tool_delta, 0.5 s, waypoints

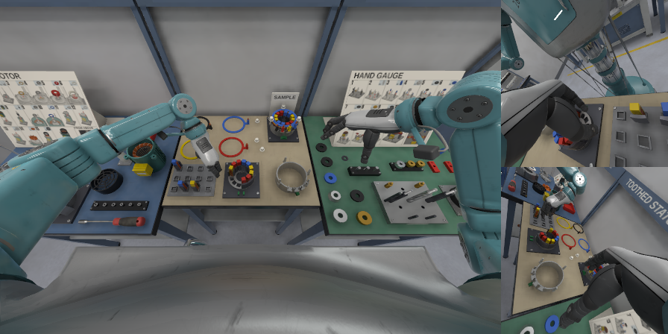R 253 360 279, 0 100 0, -71 0 71, 96, tips 15 -12 123, 21 106 124, 4 106 125. L -134 510 291, 1 100 -1, -66 1 75, 19, tips 15 -23 124, 15 -71 126, 6 -44 70. Base. Camera 612, 0 86 51, 100 0 0

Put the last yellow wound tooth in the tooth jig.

R500500500t500500500i500500500m500500500 L576522510499500581500t500500500i500500500m500500504 B500500500
